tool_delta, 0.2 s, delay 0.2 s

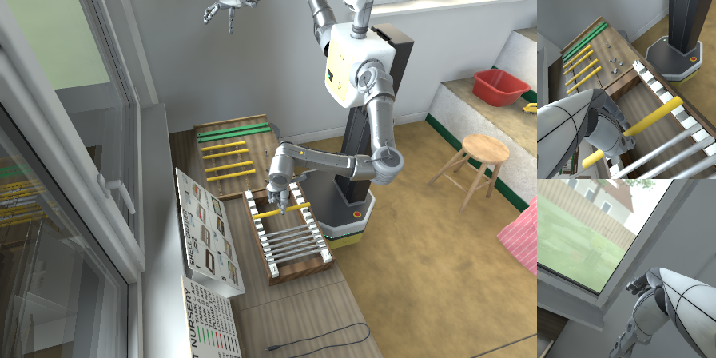R -230 608 1559, -41 90 -12, -90 -43 -11, 104, tips 9 -10 133, 25 112 135, 7 113 135, -11 113 131. L 55 961 748, 11 92 -38, 27 -39 -88, 3, tips 16 -37 134, 17 -64 135, 7 -49 68, -11 -46 60. Base. Camera 1101, 0 73 69, 100 0 0

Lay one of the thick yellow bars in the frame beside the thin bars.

R500500500500500500500t500500500i500500500m500500500r500500500 L508508543499500500497t501490497i502511496m500500500r500500500
